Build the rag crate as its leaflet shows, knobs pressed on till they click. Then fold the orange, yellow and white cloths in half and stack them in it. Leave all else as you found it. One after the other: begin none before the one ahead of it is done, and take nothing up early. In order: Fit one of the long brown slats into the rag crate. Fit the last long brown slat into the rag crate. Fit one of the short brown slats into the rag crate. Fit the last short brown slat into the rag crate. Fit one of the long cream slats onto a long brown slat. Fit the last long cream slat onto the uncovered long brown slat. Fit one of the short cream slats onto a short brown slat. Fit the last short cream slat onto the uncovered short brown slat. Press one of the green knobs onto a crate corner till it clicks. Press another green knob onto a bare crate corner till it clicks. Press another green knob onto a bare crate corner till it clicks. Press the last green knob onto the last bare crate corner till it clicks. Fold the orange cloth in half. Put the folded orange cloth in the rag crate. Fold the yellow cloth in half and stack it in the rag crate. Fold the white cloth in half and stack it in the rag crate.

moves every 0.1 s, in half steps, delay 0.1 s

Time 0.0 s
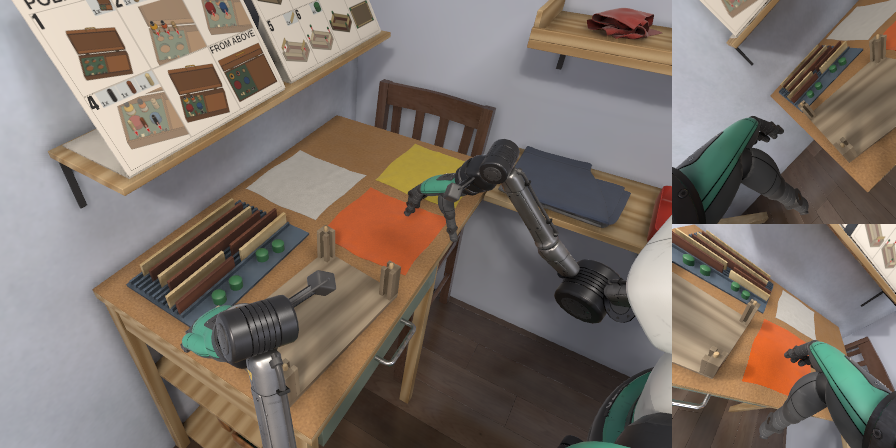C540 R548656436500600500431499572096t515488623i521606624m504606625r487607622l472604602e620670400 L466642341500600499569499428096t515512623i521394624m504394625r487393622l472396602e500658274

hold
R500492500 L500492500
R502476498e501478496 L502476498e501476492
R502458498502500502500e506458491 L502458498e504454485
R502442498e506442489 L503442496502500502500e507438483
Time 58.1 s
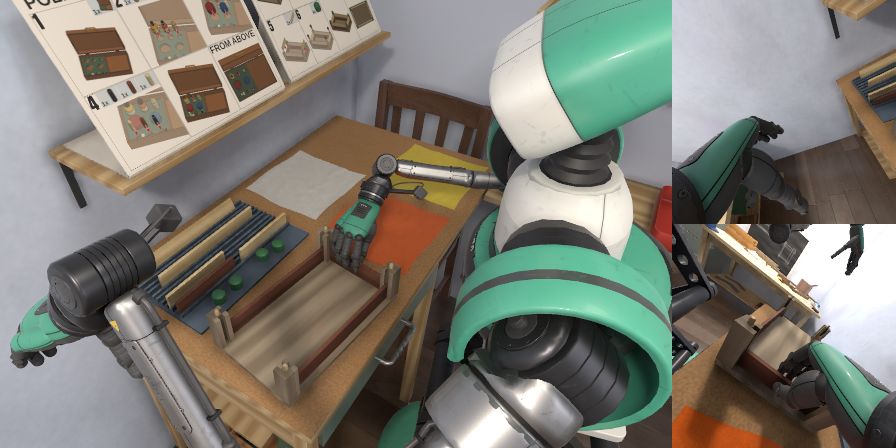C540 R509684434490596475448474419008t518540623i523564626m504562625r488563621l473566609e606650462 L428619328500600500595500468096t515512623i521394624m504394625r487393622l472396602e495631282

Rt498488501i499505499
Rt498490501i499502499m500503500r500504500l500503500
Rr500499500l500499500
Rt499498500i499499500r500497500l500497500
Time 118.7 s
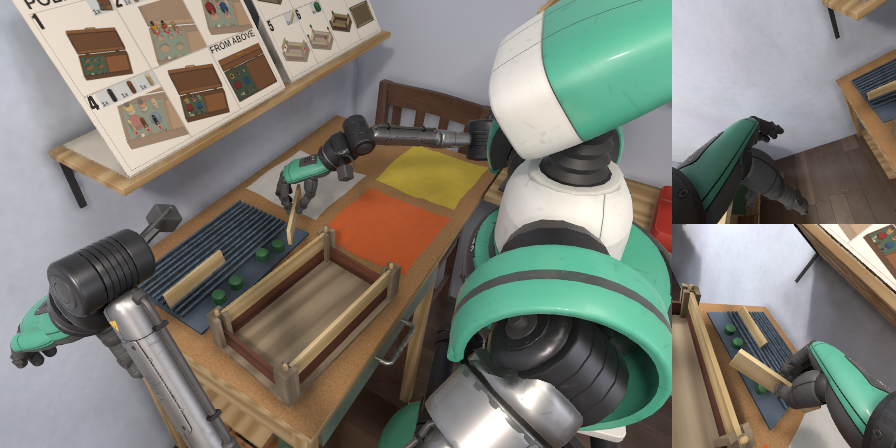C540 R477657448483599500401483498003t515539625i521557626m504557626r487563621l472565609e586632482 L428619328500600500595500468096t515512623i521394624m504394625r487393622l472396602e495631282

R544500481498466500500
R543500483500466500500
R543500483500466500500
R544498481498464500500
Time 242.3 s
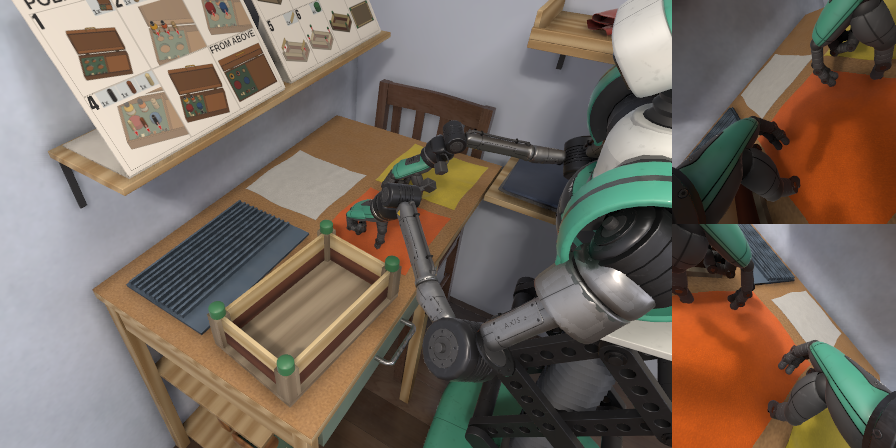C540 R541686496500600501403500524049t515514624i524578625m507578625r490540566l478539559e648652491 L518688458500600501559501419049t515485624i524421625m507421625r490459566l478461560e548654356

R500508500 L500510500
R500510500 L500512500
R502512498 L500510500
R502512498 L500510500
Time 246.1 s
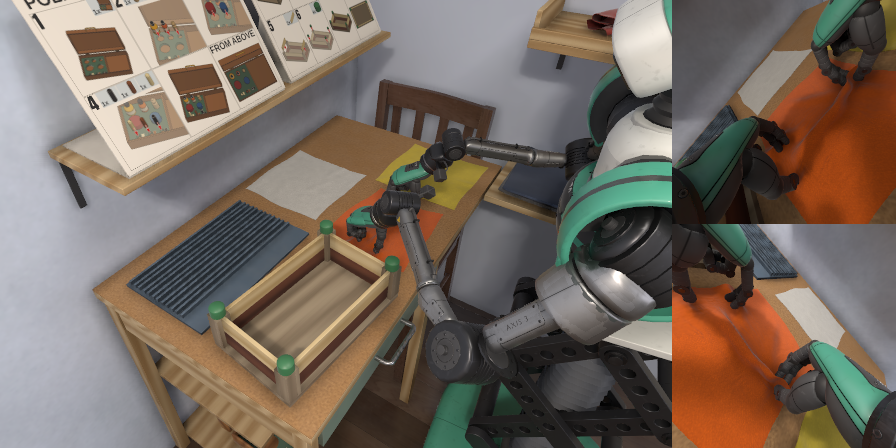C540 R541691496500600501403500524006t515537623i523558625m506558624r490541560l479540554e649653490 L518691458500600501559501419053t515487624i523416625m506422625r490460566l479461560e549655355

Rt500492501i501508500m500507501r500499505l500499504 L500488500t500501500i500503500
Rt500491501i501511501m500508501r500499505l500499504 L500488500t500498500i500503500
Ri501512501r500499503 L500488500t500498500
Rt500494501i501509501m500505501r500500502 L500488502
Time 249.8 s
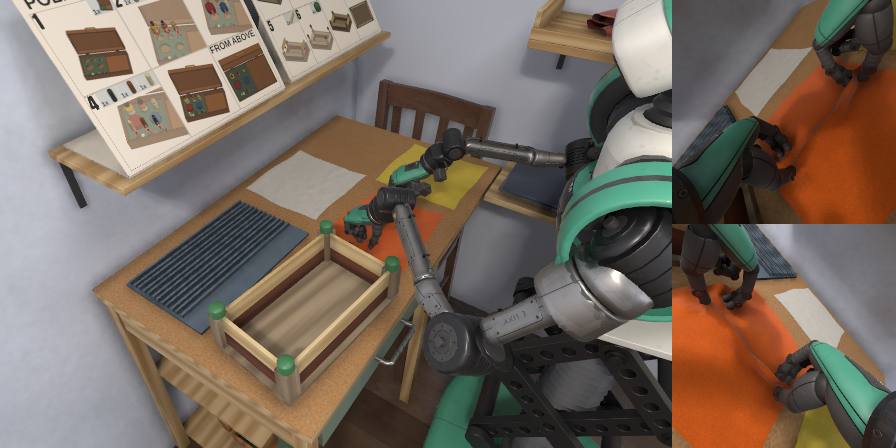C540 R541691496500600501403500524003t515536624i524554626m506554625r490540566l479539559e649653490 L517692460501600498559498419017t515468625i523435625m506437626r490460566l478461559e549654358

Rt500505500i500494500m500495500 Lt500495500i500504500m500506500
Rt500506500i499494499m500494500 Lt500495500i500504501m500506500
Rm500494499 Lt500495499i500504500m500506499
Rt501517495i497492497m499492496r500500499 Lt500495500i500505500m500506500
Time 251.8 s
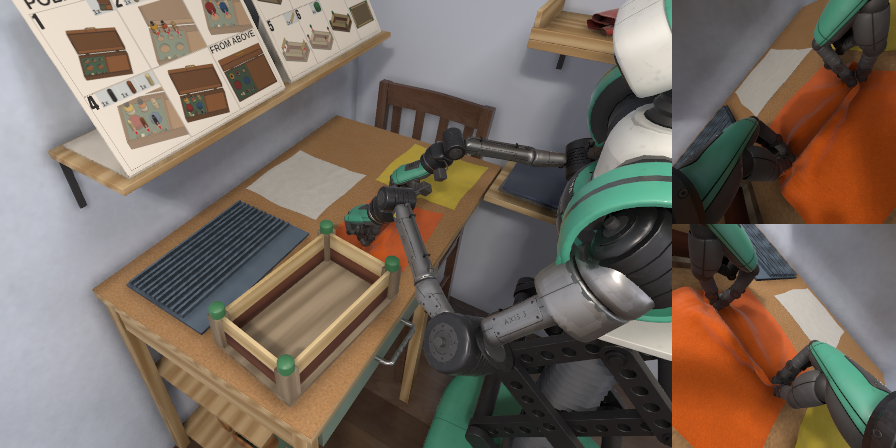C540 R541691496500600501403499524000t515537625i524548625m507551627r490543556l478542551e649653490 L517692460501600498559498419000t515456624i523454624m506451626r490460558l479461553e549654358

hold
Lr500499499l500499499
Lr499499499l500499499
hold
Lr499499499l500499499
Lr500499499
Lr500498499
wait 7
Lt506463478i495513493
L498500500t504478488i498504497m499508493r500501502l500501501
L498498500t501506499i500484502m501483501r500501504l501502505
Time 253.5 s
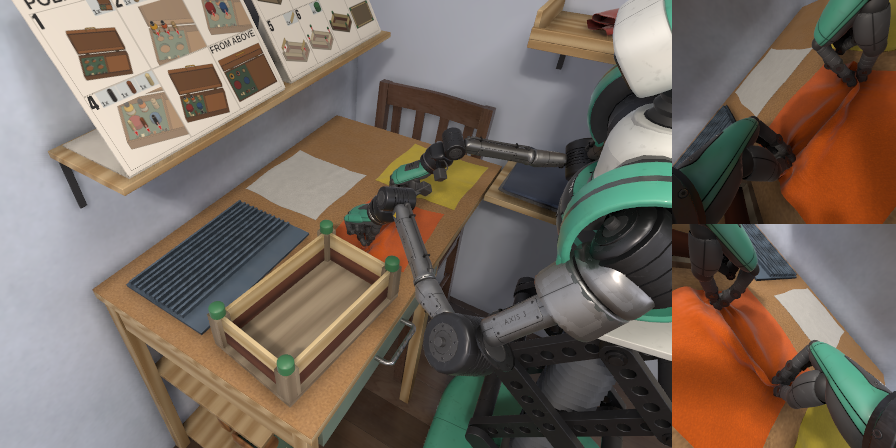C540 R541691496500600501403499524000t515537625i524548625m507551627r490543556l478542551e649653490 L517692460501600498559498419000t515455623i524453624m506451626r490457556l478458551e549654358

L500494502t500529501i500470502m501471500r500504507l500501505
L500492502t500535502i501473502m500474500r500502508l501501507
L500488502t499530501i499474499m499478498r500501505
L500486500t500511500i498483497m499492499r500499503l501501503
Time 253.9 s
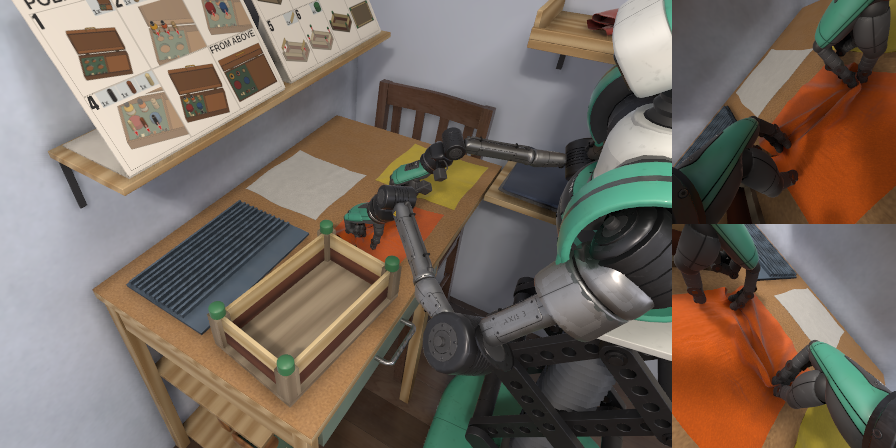C540 R541691496500600501403500524000t515537625i524547625m507551627r490543556l478542551e649653490 L517691460501600498559498419048t515485625i524422626m506422625r490460565l479460558e548654358

L500484500i499495499m500497500r500500501
L500486500i500503500m500502500r500500501
L500486502t500499500i501506501
L500486502m500501500
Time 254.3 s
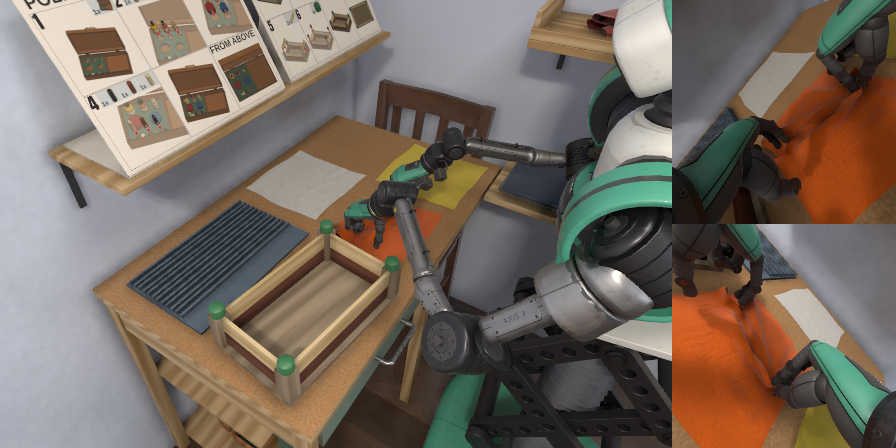C540 R541691496500600501403500524000t515537625i524547625m507551627r490543556l478542551e649653490 L517688460501600498559498419054t515487625i523418625m506419625r490460566l479461559e548653359

L500486502
L500490500
L500492500
L498494500
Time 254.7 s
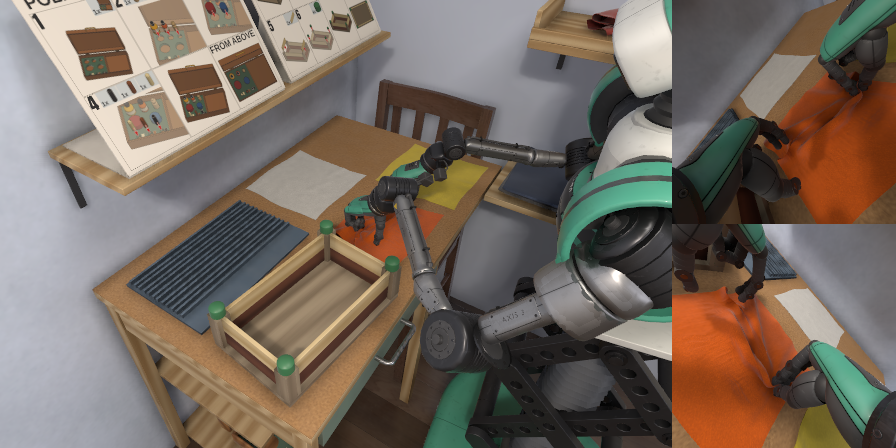C540 R541691496500600501403500524000t515537625i524547625m507551627r490543556l478542551e649653490 L517686460501600498559498419053t515487624i524420625m506420625r490460566l479461559e547653359

L498494500
hold
hold
hold
L497500504t500495500i500505500m500505500
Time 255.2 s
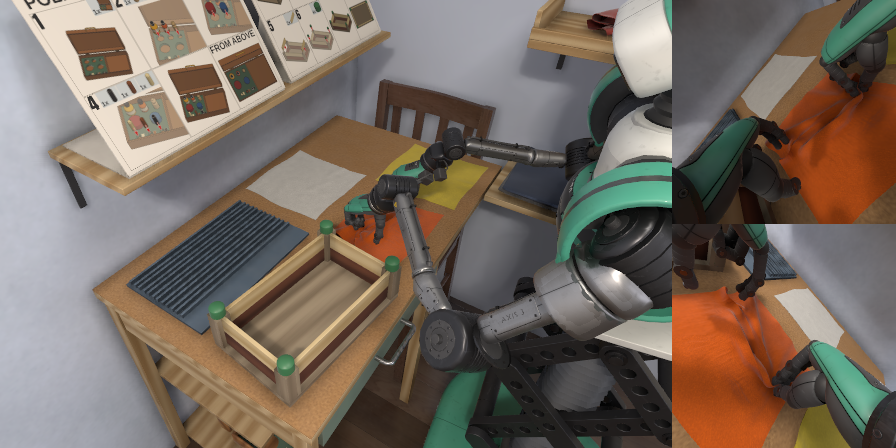C540 R541691496500600501403500524000t515537625i524547625m507551627r490543556l478542551e649653490 L517685460501600498559498419053t515487624i524420625m506420625r490460566l479461559e547653359

L497502508t500490500m500510500
L496502512i500505500m500504500
L496504512t500496500i500504500m500504500
L494504513502500500500t500497500i500504500m500503500
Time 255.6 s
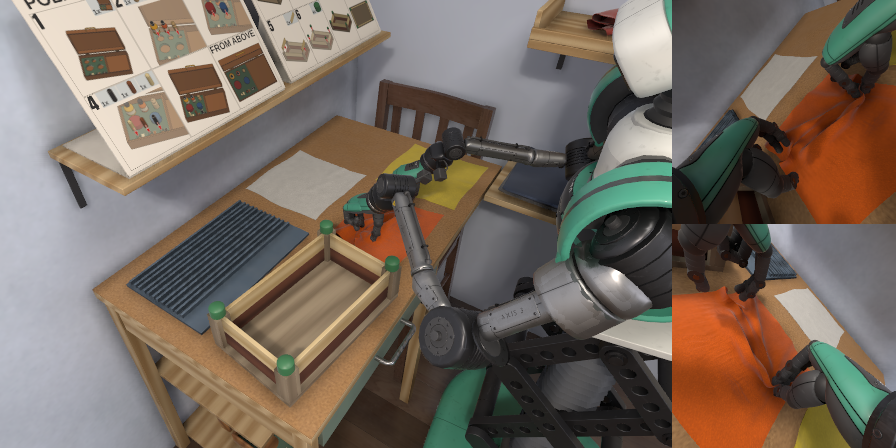C540 R541691496500600501403500524000t515537625i524547625m507551627r490543556l478542551e649653490 L516685462501600498559498419037t515478624i524426625m506426625r490460566l479461559e547652361

L494506513t500501500i500499500m501500500
L494506511t500490498i499504500m500504499r500500499l500500499
L494506509t500499500i500502500m500501500r500500501l500500501
L494508509t500493499i500504500m500504500r500500499l500500499
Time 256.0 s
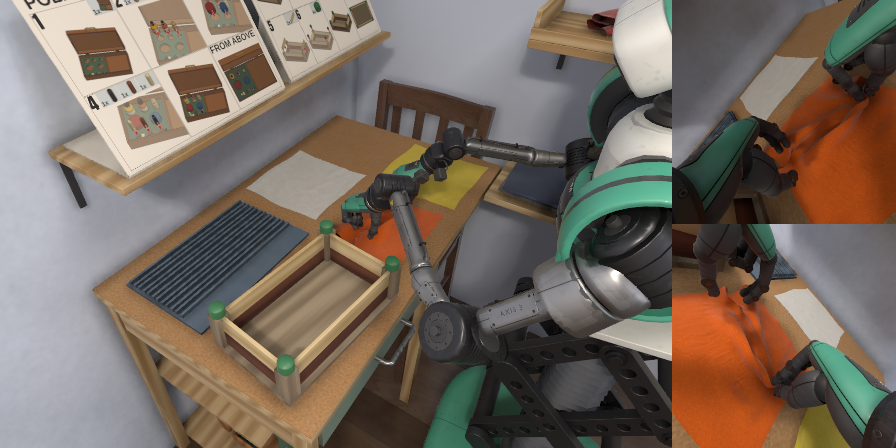C540 R541691496500600501403500524000t515537625i524547625m507551627r490543556l478542551e649653490 L515687464501600499559499419030t515474624i523428625m506429625r490460566l479461559e547652362

L497510508500500502500t500504501i500501500m500499501r500500501l500500501
L497512504
L500514502
L500516500
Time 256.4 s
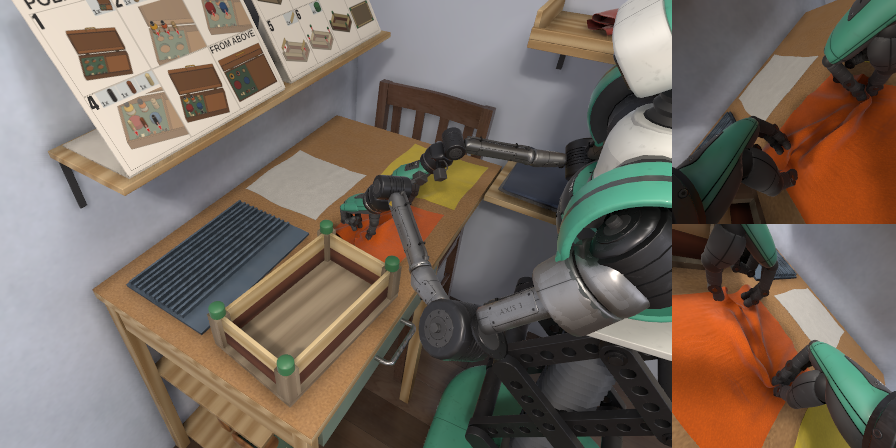C540 R541691496500600501403500524000t515537625i524547625m507551627r490543556l478542551e649653490 L515689465500600499559499419032t515476625i523430625m506429625r490460567l479461560e547652363

L500516500
L500516500r500500499
L500514500
L500510500
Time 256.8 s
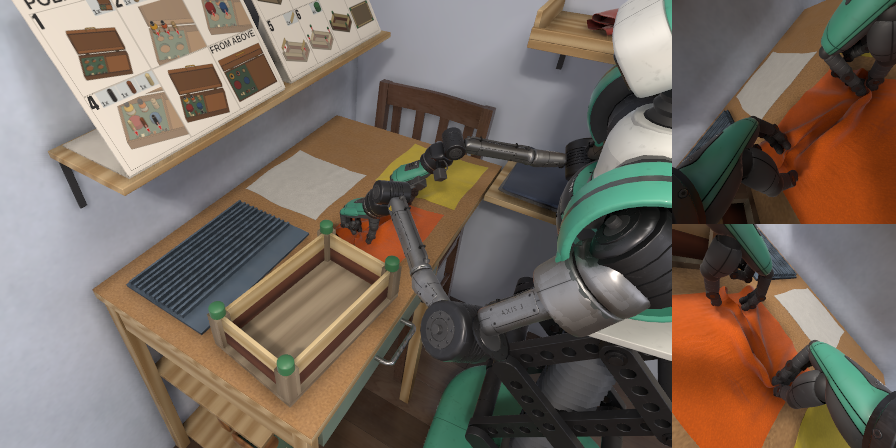C540 R541691496500600501403500524000t515537625i524547625m507551627r490543556l478542551e649653490 L515692465500600499559499419032t515477625i523430625m506429625r490460566l479461560e548653363

L500508500
L500508500
hold
Li501499501
hold
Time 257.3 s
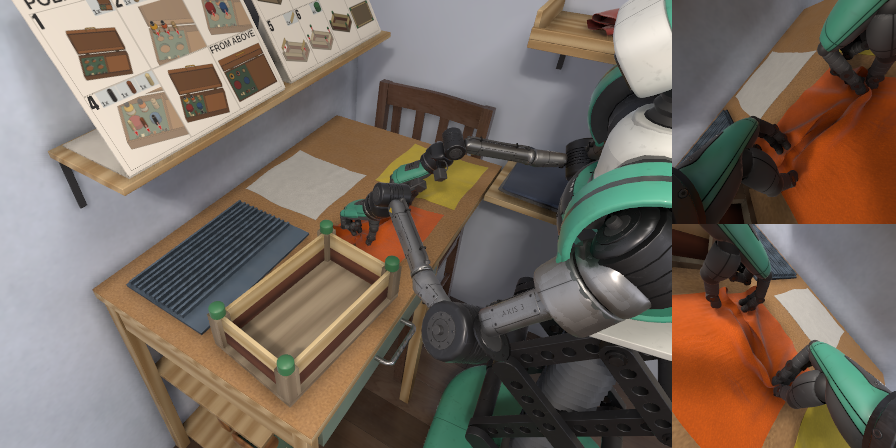C540 R541691496500600501403500524000t515537625i524547625m507551627r490543556l478542551e649653490 L515693465500600500559500419032t515477625i524431625m506429625r490460566l479461560e548653363

hold
Li501498500
hold
Li500497500
Lt500498500i500499501m500501500
Lt500494500i500504500m500505500
hold
Lt500494500i500506500m500505500
Lt500495500m500505500
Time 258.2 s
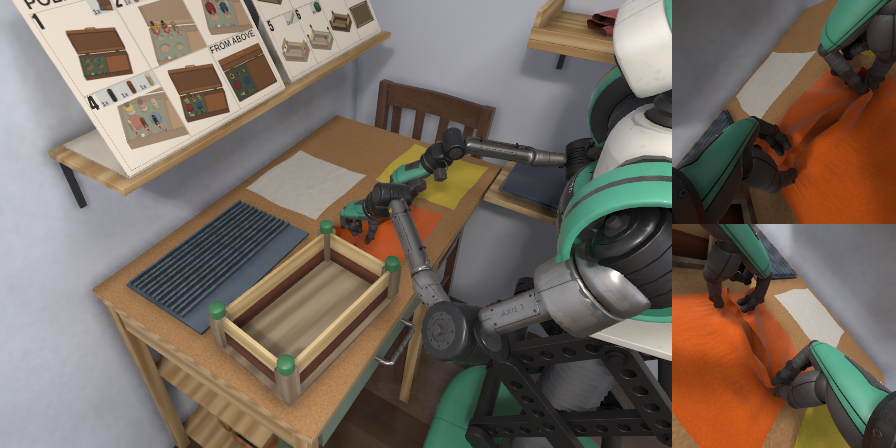C540 R541691496500600501403500524000t515537625i524547625m507551627r490543556l478542551e649653490 L515693465500600500559500419024t515473625i524433626m506434625r490460566l479461560e548653363

Lt500494500i500506500m500505500
Lt500495500i500501500m500505500
Lt500494500m500505500
Lt500494499m500506499
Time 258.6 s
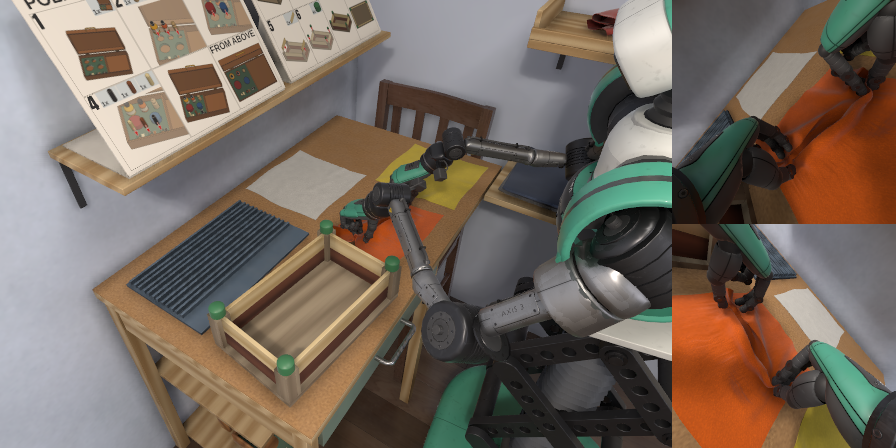C540 R541691496500600501403500524000t515537625i524547625m507551627r490543556l478542551e649653490 L515692465500600500559500419015t515467625i524434626m506439626r490460566l479461560e548653363

Lt500494499m500506499
Lt500494499m500506499
Lm500505500
L500508498t500497500m500505500
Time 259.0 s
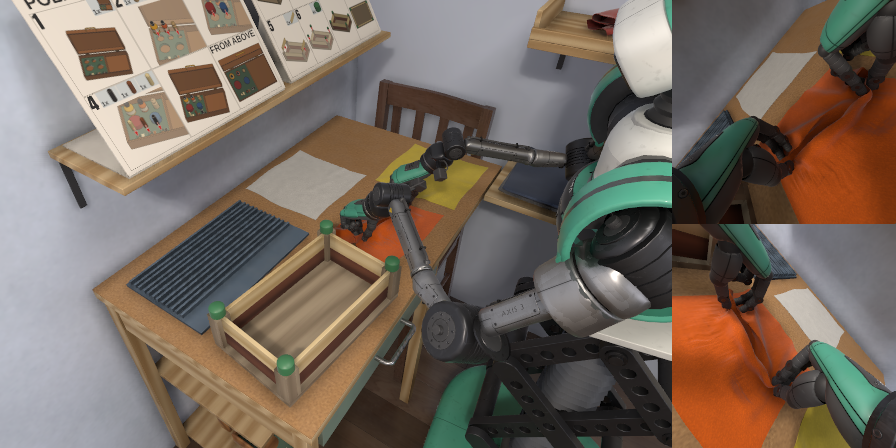C540 R541691496500600501403500524000t515537625i524547625m507551627r490543556l478542551e649653490 L515693465500600500559500419006t515461624i524434626m507444626r490460566l479461560e548653363

Lt500497500m500506499
Lt500496500m500504499
Lt500494500m500501500
Lt500493499m499501499
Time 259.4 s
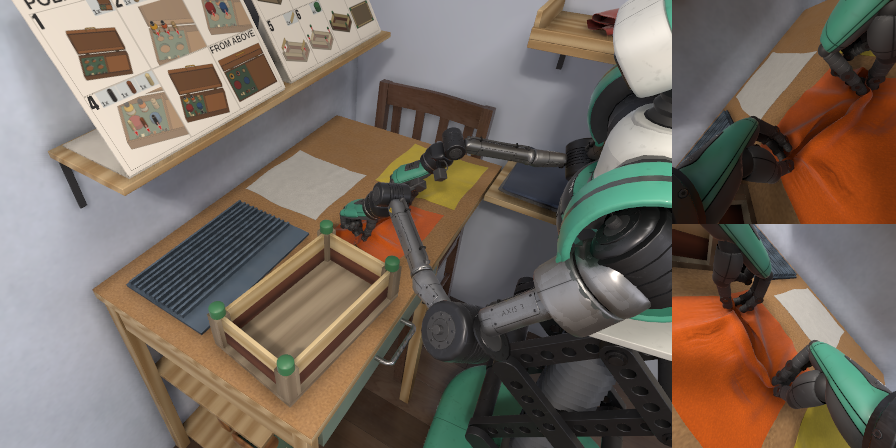C540 R541691496500600501403500524000t515537625i524547625m507551627r490543556l478542551e649653490 L515692465500600500559500419005t515460625i524434626m507446626r490460566l479461560e548653363

Lt500495498i500503499m499504498
Lt502481492i499511497m499512495r500500498l500500498
Lt504468482i497518494m498519490r500500497l501500497
Lt505461476i497520492m498522487r500500497
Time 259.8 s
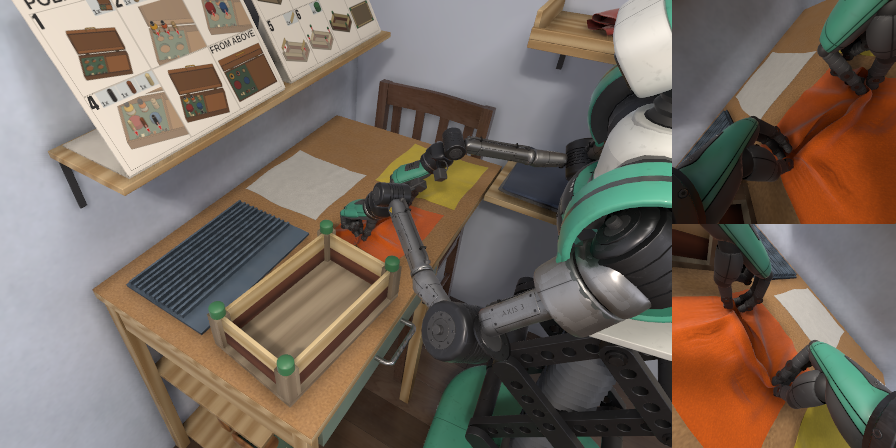C540 R541691496500600501403500524000t515537625i524547625m507550627r490543556l478542551e649653490 L515692465500600500559500419000t516457624i523440624m507446626r490460564l479461558e548653363

Lt505462477r500500497l501499497
Lr500500497
Lr500500497l501500498
Lr500500497l500500498
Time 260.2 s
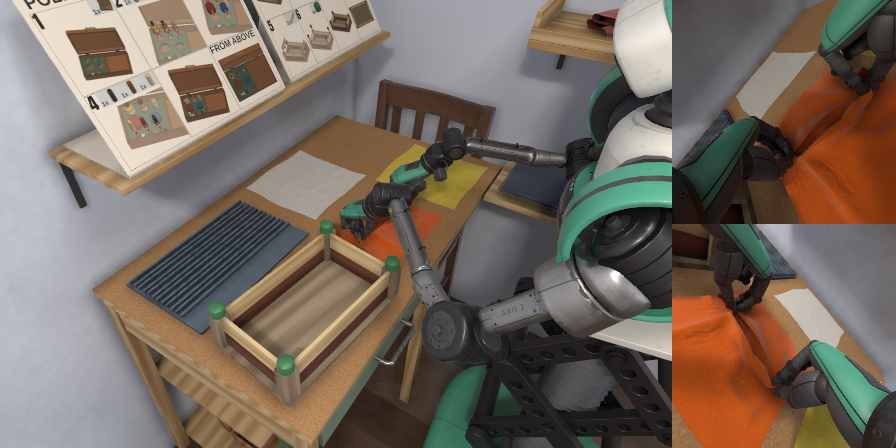C540 R541691496500600501403500524000t515537625i524547625m507550627r490543556l478542551e649653490 L515693465500600500559500419000t516456624i523441624m506446626r490460560l479460555e548653363

Ll500500498
Lr500499497l500500498
Ll500499498
hold
Lr499499499l500499499
Ll500499499
Lr500499499
Lr500498499
hold
R500502500 L500506498
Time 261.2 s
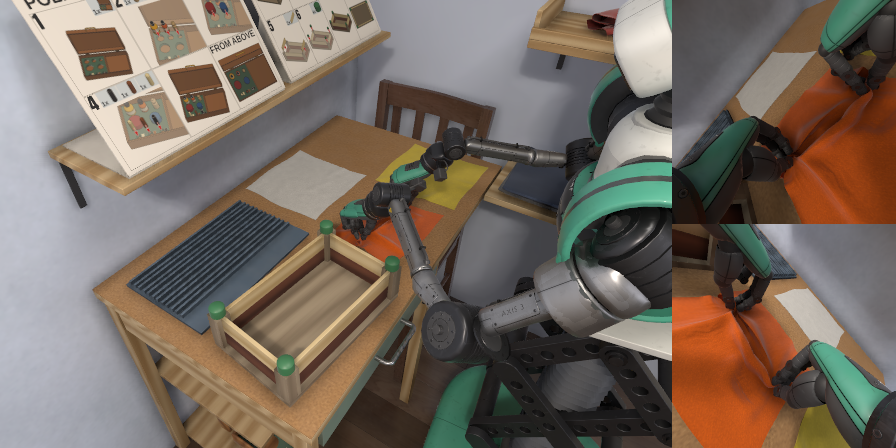C540 R541691496500600501403500524000t515537625i524547625m507550627r490543556l478542551e649653490 L515692465500600500559500419000t516456624i524441624m506446626r490457556l478458551e548653363

R500500500500500500500 L502504498500500500500
R500496502 L502500498
R500494502502500502500 L502496498502500502500
R500488502 L502490498
R500486502502500502500 L501486496502500502500i497514494
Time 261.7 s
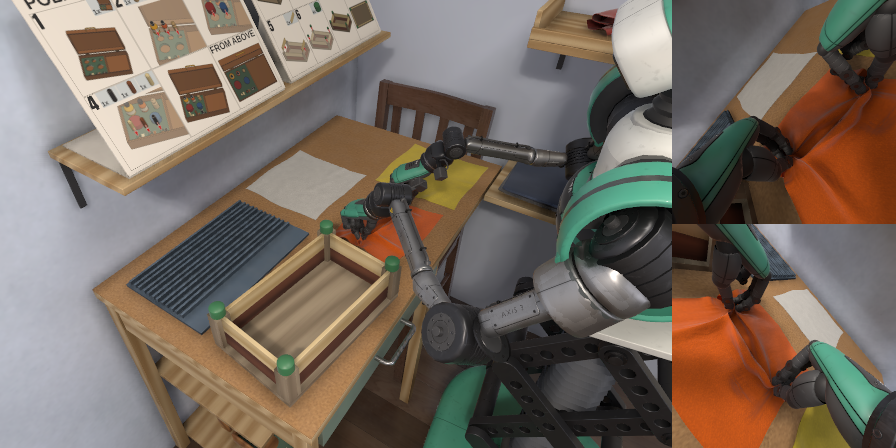C540 R541690496499600501403499524000t515537625i524547625m506550626r490543556l478542551e649653490 L515692465499600500559501419000t516456624i524442624m506447626r490457556l478458551e549653362

R500482502501500504500 L501482496502500502500
R500480502503500505500 L501480496501500504500
R500480502 L502478498503502505500
R500480502502500502500 L502480498
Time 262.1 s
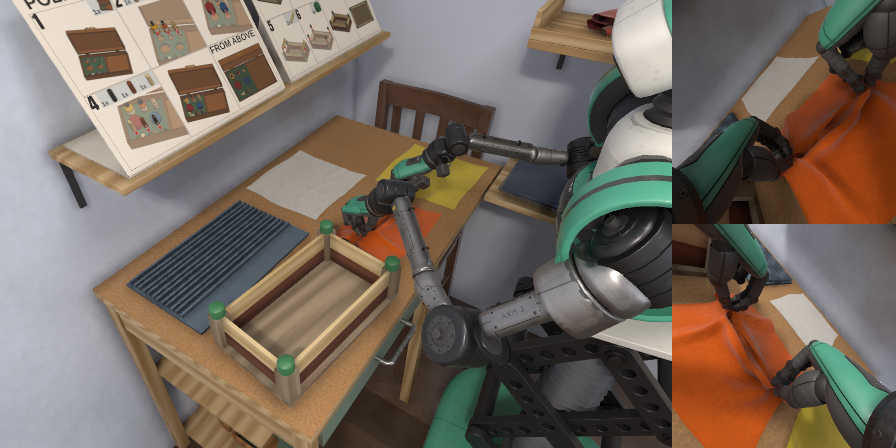C540 R541686497496600503403496524000t515537625i524547625m506550626r490543556l478542551e650652491 L515688464496600502558504419000t516455624i523442624m506447626r490457556l478458551e548653361

R500480502501500504500 L501480496504500503500
R500480502503500505500 L501480496503500505500
R500482502 L503480496
R500482502502500502500 L502480498501500504500
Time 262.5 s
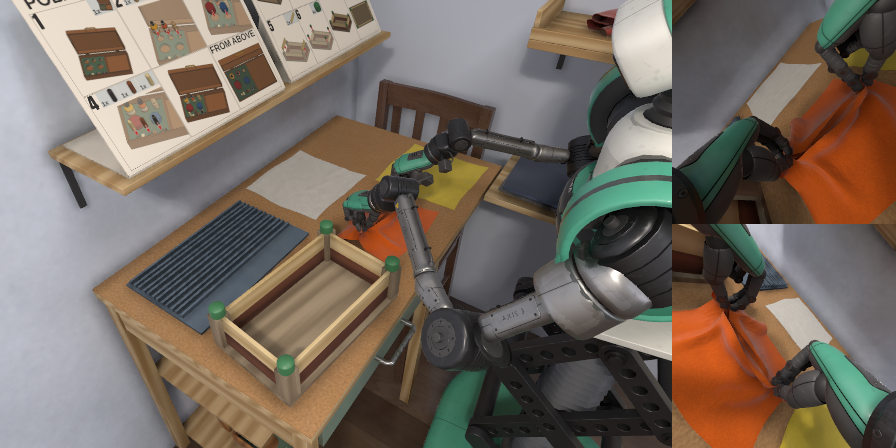C540 R540682497494600505403493524000t515537625i524547625m506550626r490543556l478542551e650652491 L516684464494600504558507419000t516455624i523442624m506447625r490457556l478458551e548653360

R500482502502500502500 L500482498
R500484502502500502500 L500486498502500502500
R500488502502500502500 L500486498502500502500
R500490502502500502500 L500488498502500502500
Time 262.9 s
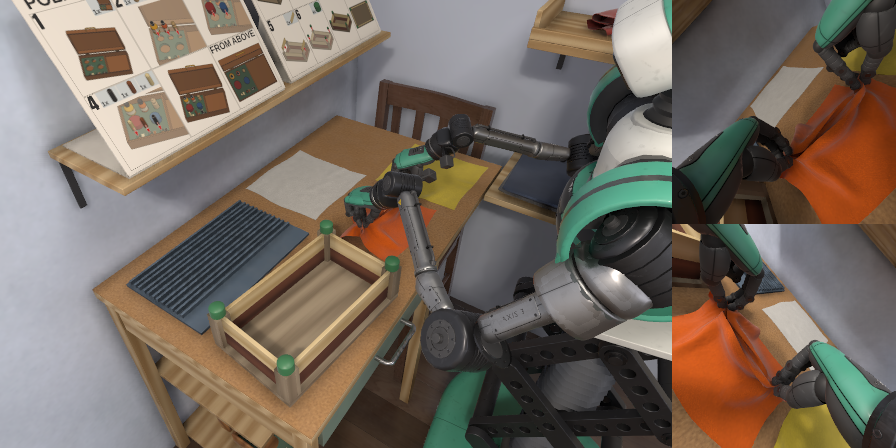C540 R540679497492600506403491524000t515537625i524547625m506550626r490543556l478542551e651651492 L516680464492600505558509419000t516455624i523442624m506447625r490457556l478458551e548653359

R500494500
L500498498
hold
hold
R500494500502500502500 L500494500502500502500
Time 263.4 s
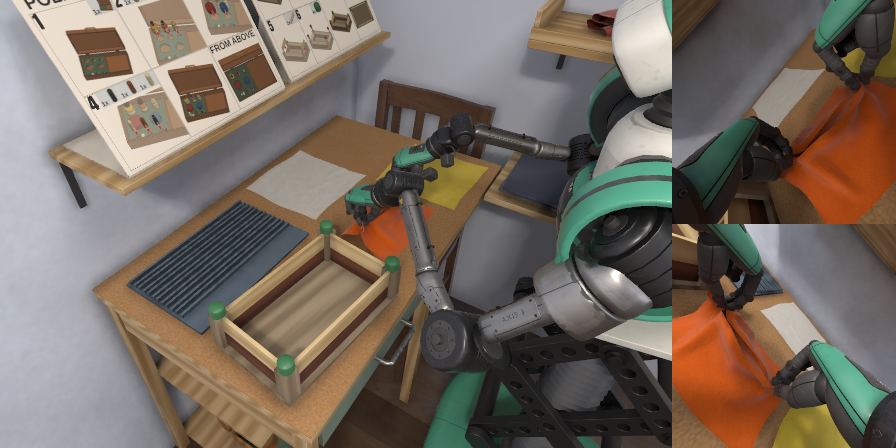C540 R540678497492599506403491524000t515537625i524547625m506550626r490543556l478542551e651651492 L516680463492599506558509419000t516455624i523442624m506447625r490457556l478458551e548653359

R500490500 L500490498
R502484500503500505500 L500484498503502505500
R502482500503502505500 L500482498503502505500
R502478502505502507500 L500478498505502507500
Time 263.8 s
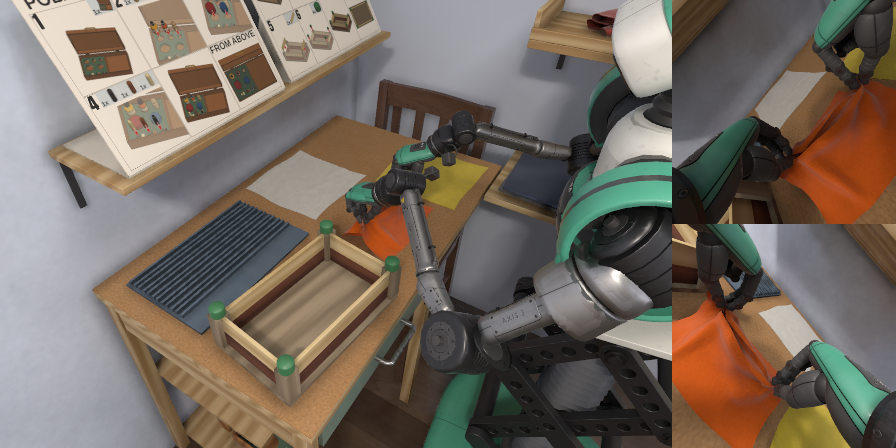C540 R540675497489599508404487524000t515537625i524547625m506550626r490543556l478542551e651651492 L516677463489599508557513419000t516455624i523442624m506447625r490457556l478458551e547653358

R502476502505502507500 L503476496505502507500
R502472502505502507500 L503472496505502509500
R502470500507502507500 L501470496505502509500
R502468500507502509500 L501468496507502509500e490494488
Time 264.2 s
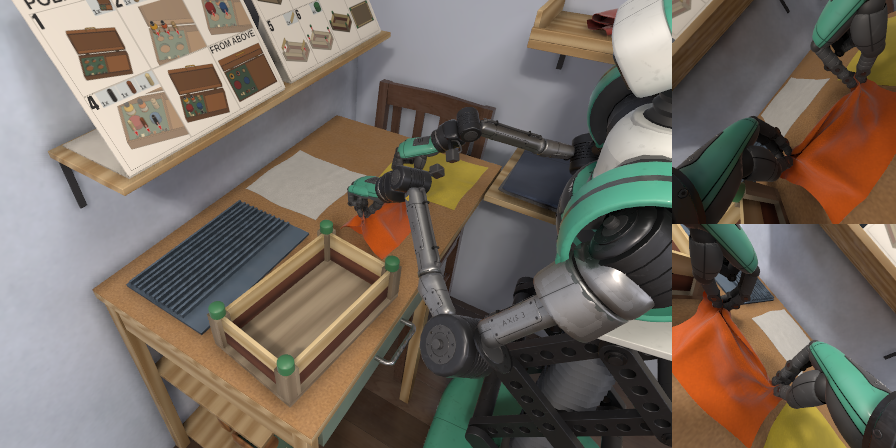C540 R540670498484598512405482525000t515537625i524547625m506550626r490543556l478542551e653651492 L516671463484598512555519419000t516455624i523442624m506447625r490457556l478458551e547653356

R502468500507502509500 L501466496507502509500
R502468502507502509500 L501468496507502509500
R502470502507502509500 L501470496507502509500
R502472502505502507500 L501472496505502507500
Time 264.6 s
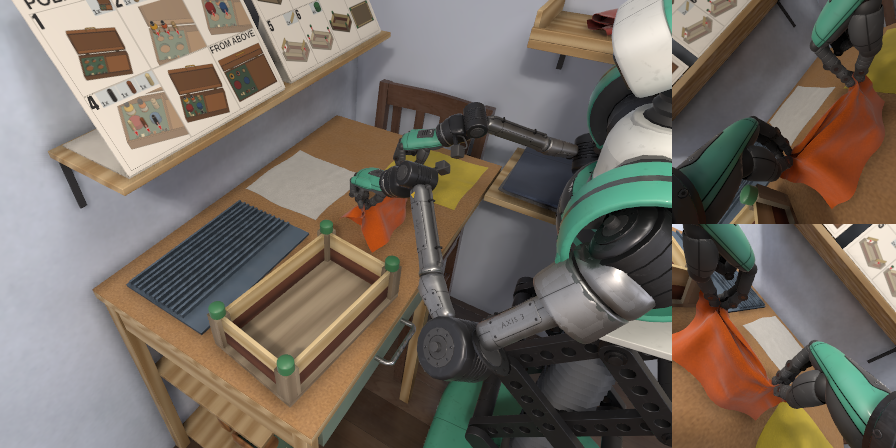C540 R540663498478596517407474526000t515538625i524547625m506550626r490543556l478542551e654650492 L516665463478596517553526419000t516455623i523442624m506448625r490457556l478458551e546652354

R502476502505502505500 L501476496505502507500
R502478502505502505500 L498478498503502507500
R502482502503502505500 L498484498503502505500
R502486502503500505500 L498486498501502504500
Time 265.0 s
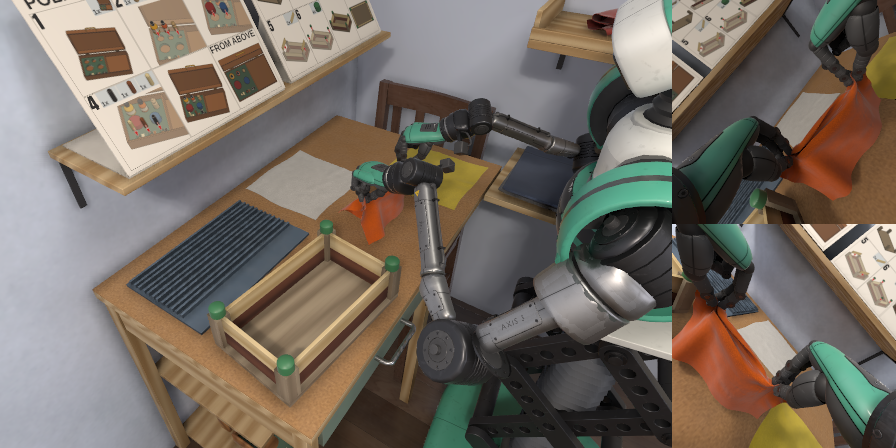C540 R540659498474595520408470526000t515538625i524547625m506550626r490543556l478542551e654650492 L516661462474595520550531419000t517455623i523442624m506448625r490457556l478458551e545652353

R500490502 L498490498501500504500
L498494498
L498498498500500500500
R502500500
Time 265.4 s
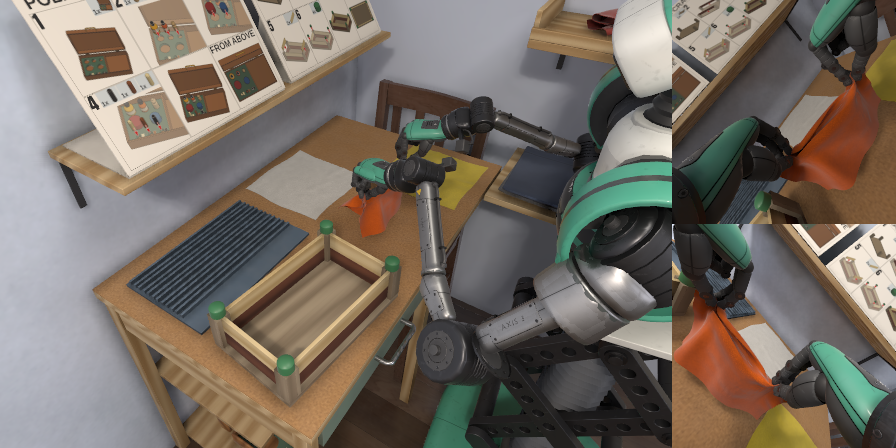C540 R540657498473594520409468526000t515538625i524547625m506550626r490543556l478542551e655650492 L516659462473594521550532419000t517455623i523441624m506448625r490457556l478458551e545652353

L498500498
hold
hold
hold
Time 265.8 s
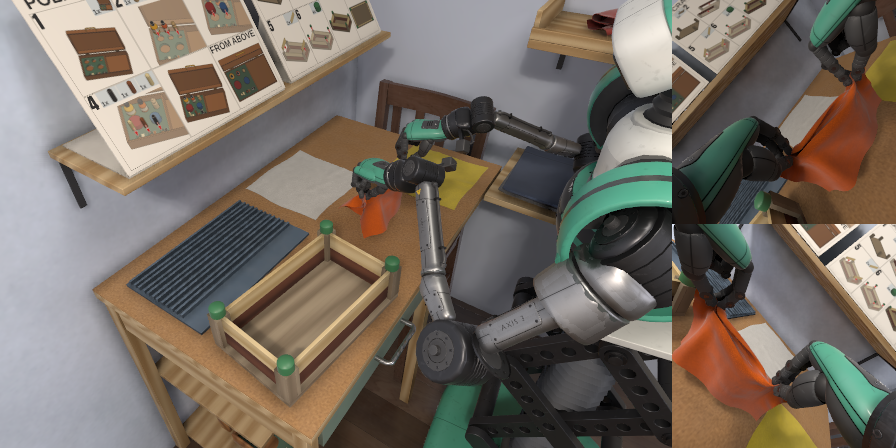C540 R540657498473594520409468526000t515538625i524547625m506550626r490543556l478542551e655650492 L516659462473594521549532419000t517455623i523441624m506448625r490457556l478458551e545652353

hold
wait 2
R497502504 L494500501
R493502507 L491502503
R488504510 L487502506
